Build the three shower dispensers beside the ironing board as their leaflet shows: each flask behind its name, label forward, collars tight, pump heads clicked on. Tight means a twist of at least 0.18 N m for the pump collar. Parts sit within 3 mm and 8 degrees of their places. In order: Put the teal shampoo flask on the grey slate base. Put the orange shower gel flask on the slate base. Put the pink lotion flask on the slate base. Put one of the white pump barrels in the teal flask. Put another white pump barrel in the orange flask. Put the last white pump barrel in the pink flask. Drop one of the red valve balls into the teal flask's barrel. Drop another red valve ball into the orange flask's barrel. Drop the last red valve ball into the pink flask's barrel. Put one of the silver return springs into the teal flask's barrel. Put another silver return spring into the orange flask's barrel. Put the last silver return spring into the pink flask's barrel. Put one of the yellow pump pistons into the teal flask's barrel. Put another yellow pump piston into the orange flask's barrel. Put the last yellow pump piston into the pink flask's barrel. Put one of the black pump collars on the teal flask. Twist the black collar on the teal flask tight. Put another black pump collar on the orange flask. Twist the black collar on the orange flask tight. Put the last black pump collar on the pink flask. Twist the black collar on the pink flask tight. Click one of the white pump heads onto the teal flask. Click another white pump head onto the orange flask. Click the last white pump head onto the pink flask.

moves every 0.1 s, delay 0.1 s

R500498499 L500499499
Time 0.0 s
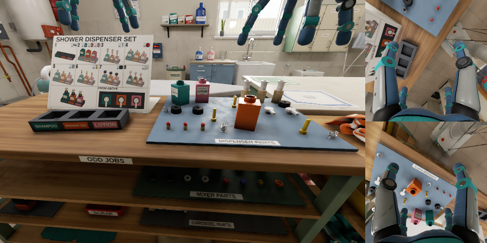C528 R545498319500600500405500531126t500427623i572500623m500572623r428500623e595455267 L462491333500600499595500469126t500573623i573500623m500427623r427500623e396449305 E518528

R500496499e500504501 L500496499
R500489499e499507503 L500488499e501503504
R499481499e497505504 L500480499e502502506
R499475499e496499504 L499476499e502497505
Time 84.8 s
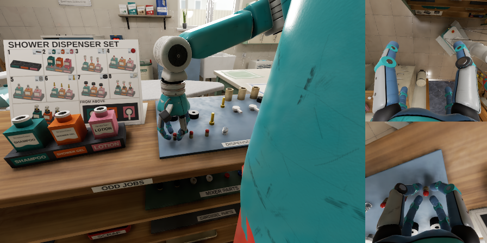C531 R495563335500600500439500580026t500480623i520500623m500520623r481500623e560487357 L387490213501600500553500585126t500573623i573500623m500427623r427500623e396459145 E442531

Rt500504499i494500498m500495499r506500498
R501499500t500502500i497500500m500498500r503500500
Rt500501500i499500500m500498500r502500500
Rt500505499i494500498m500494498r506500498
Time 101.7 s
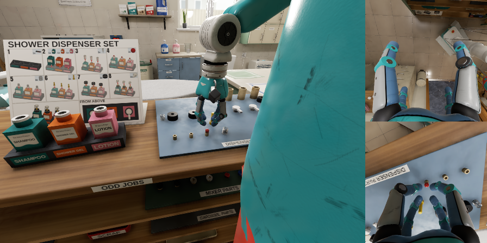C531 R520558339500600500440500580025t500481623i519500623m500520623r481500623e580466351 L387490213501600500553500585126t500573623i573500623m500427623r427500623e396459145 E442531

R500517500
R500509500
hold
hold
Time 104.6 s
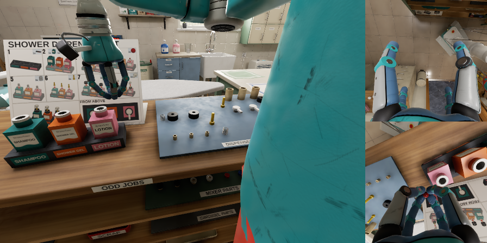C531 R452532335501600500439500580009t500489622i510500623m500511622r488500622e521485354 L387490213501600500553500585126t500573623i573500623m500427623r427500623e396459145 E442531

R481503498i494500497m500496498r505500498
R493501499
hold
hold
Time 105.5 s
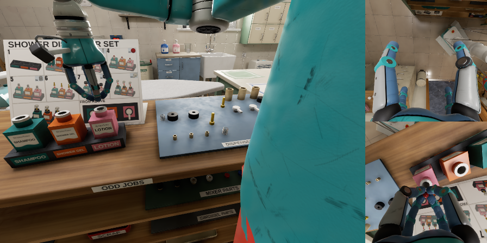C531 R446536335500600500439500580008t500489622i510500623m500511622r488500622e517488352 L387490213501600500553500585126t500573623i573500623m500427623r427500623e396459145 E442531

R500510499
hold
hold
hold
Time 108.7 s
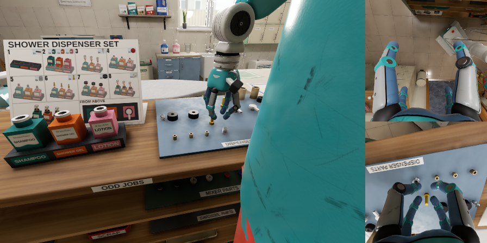C531 R531551342500600500427500568030t500478623i521500623m500521623r479500623e584448344 L387490213501600500553500585126t500573623i573500623m500427623r427500623e396459146 E442531

R515513501
R506506501
hold
hold
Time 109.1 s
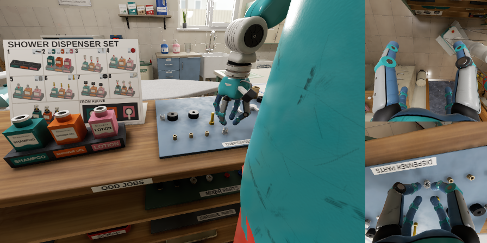C531 R535555342500600500427500568030t500478623i521500623m500521623r479500623e585448344 L387490213501600500553500585126t500573623i573500623m500427623r427500623e396459145 E442531

R499508500
R498518500
R499521500
R500517500
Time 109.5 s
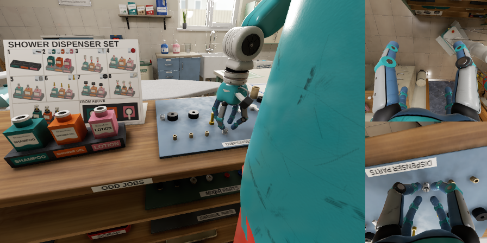C531 R534561342500600500427500568030t500478623i521500623m500521623r479500623e585455346 L387490213501600500553500585126t500573623i573500623m500427623r427500623e396459145 E442531

R501509500
hold
hold
R500499499
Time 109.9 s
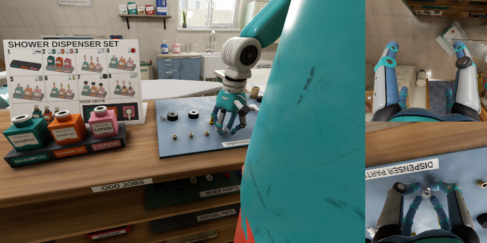C531 R535564342500600500427500568030t500478623i521500623m500521623r479500623e585458347 L387490213501600500553500585126t500573623i573500623m500427623r427500623e396459145 E442531

hold
Rt500503500i496500500m500496500r505500499
R500499500t500511500i489500500m500489500r511500500
Rt500511500i489500500m500489500
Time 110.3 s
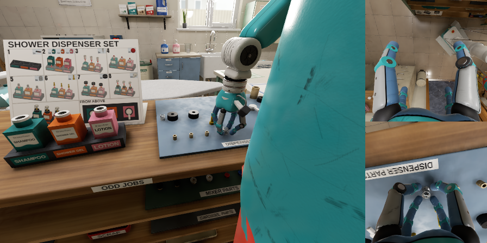C531 R534564342500600500427500568023t500482623i518500623m500518623r483500623e585458347 L387490213501600500553500585126t500573623i573500623m500427623r427500623e396459145 E442531

Rt500502499i496500498m500496498r504500498
Rt500504497i491500495m500491495r509500495
Rt500505497r509500495
R499497500t500505498i492500497m500492497
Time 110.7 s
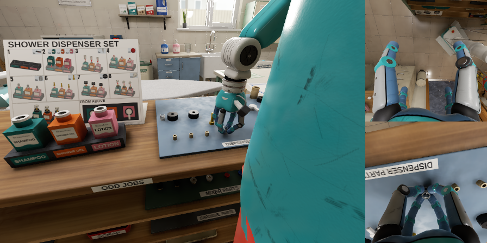C531 R534564342500600500427500568012t500487622i513500622m500512622r487500622e585458347 L387490213501600500553500585126t500573623i573500623m500427623r427500623e396459145 E442531

R496486499
R489474498
R471470495
R454473492
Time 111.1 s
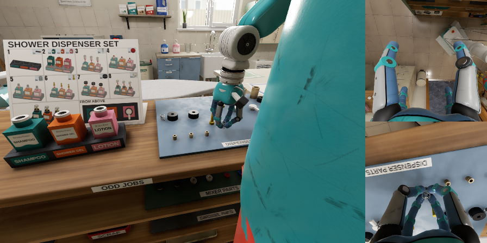C531 R528555341500600500427500568012t500487622i513500623m500512623r487500622e584455347 L387490213501600500553500585126t500573623i573500623m500427623r427500623e396459146 E442531

R443478491
R439482491e466547522
R437483490
R436482490
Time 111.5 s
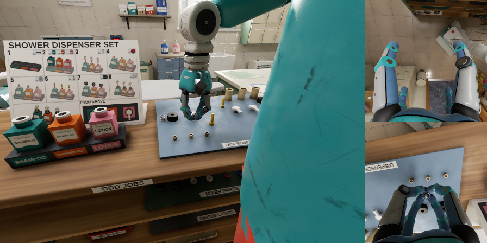C531 R502548337500600500427500568012t500487622i513500623m500512623r488500622e569475355 L387491213501600500553500585126t500573623i573500623m500427623r427500623e396460145 E442531

R437482489
R438482490
R438482490
R437482489
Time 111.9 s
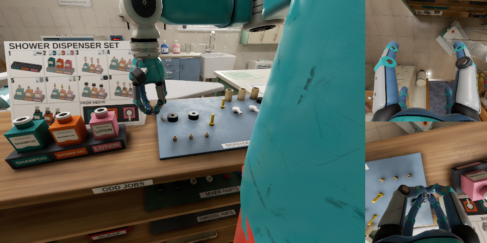C531 R474541333500600500427500568012t500487622i513500623m500512623r488500622e542487358 L387491213501600500553500585126t500573623i573500623m500427623r427500623e396460145 E442531

R437483489
R437484489
R437486490500500501500
R437489490
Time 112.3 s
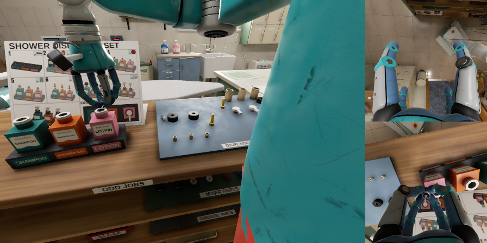C531 R446535329500600500427500568012t500487622i513500623m500512623r488500622e515489351 L387491213501600500553500585126t500573623i573500623m500427623r427500623e396460145 E442531

R436490489
R437491489
R443493491500500501500
R450495492
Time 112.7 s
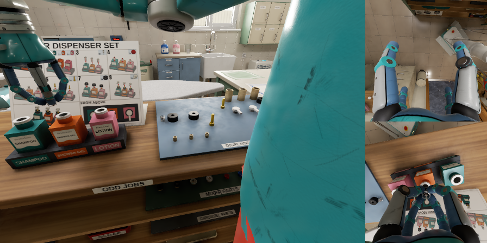C531 R419532324501600500427501568012t500487622i513500623m500512623r488500622e491484335 L387491213501600500553500585126t500573623i573500623m500427623r427500623e396460145 E442531

R460500494500500501500
R470507495
R483508498
R494503500
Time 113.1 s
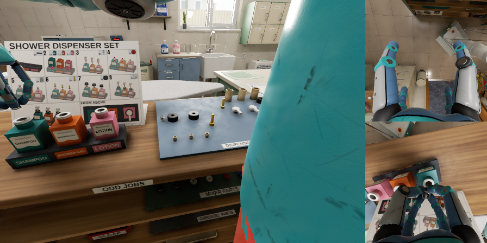C531 R406534322500600500427500568012t500487622i513500623m500512623r488500622e478481320 L387491213501600500553500585126t500573623i573500623m500427623r427500623e396460145 E442531

hold
R501499500
hold
R501501500
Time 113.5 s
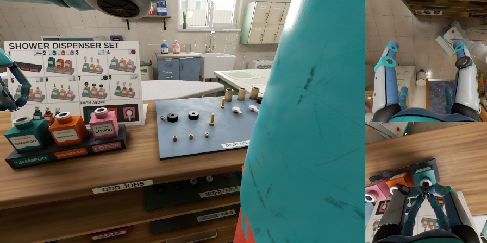C531 R405534322500600500427500568012t500487622i513500623m500512623r488500622e478481320 L387491213501600500553500585126t500573623i573500623m500427623r427500623e396460145 E442531

R502502500
R502503500
R501504500
R501504500
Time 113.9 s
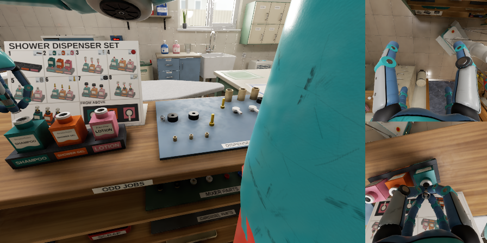C531 R405536322500600500427500568012t500487622i513500623m500512623r488500622e478482320 L387491213501600500553500585126t500573623i573500623m500427623r427500623e396460145 E442531

R501504500
R501504500
R501504500
R501504499t500503499i492500496m500492496r507500497
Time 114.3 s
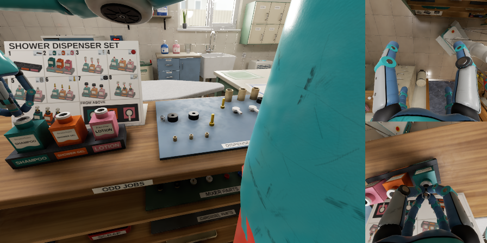C531 R405538323500600500427500568012t500487622i513500623m500512623r488500622e478483320 L387491213501600500553500585126t500573623i573500623m500427623r427500623e396460145 E442531

R501504499
R501504500
R501503500
R501502499
